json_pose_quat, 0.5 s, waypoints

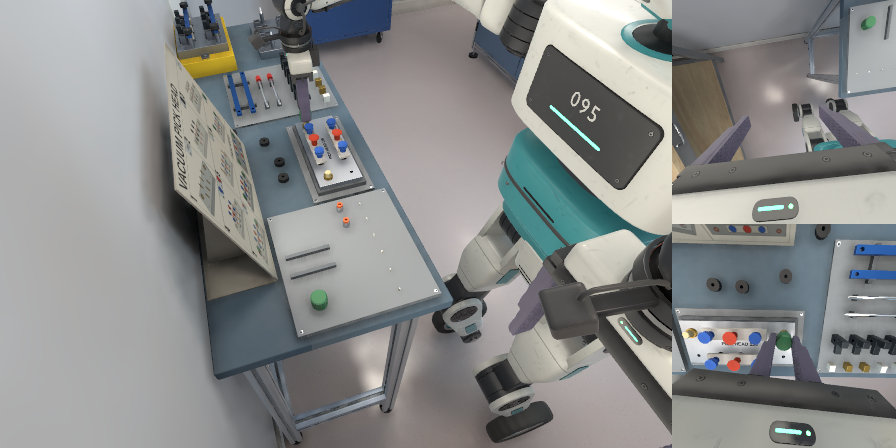R 417 -498 62, 0 0 -100, -13 -99 0, 29. L 340 275 249, 0 0 -100, 0 -100 0, 128. Base. Camera 568 323 653, -16 -60 -78, -95 30 -4
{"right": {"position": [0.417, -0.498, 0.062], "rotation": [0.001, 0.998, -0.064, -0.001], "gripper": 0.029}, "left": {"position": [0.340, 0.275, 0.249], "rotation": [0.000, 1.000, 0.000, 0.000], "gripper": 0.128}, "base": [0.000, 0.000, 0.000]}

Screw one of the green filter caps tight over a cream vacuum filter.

{"right": {"position": [0.417, -0.498, 0.049], "gripper": 0.021}, "left": {"position": [0.339, 0.275, 0.249]}}
